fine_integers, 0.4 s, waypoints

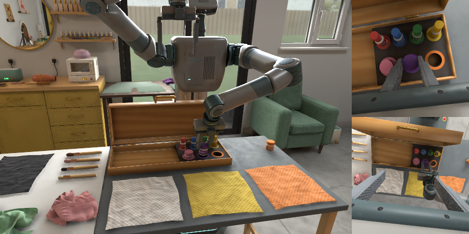R 405 -180 511, 0 0 -100, 0 100 0, 128. L 430 -54 81, -42 0 -91, -1 100 0, 39. Base. Camera 1376 -341 600, -92 15 -36, 16 99 1
40507,-17987,51079,-3,-31393,-15,12800,43044,-5436,8137,122,-27063,19,3855,0,0,0

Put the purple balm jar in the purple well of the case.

40509,-17967,51081,0,-31405,2,12800,43049,-5330,6952,128,-27061,19,3081,6,2,2
